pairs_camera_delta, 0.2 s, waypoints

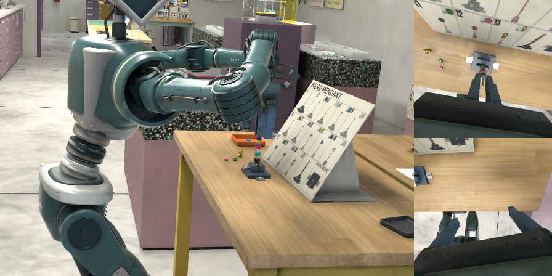R 121 -24 1556, -6 97 22, 40 23 -89, 110. L 154 -18 1854, -7 97 23, 19 24 -95, 13. Base. Camera 1383, 6 -97 -23

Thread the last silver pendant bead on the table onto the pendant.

R: position x=+1 y=+0 z=+0 rotation rx=+0.5 ry=+0.0 rz=+0.0 | L: position x=+0 y=+0 z=+0 rotation rx=-0.1 ry=-0.3 rz=+0.0 grip=+13 | base forward=+0 left=+0 turn_left=+0.0
